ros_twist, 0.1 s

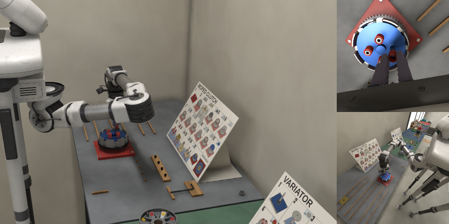R 524 175 122, 0 0 -100, 55 83 0, 16. Base. Camera 229 -1472 903, 28 87 -40, 95 -30 3

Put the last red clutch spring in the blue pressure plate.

twist: {linear: {x: -0.003, y: 0.004, z: -0.014}, angular: {x: 0.00, y: 0.00, z: 0.00}}
gripper: {position: 0.013}
cmd_vel: {linear: {x: 0.000, y: 0.000}, angular: {z: 0.00}}
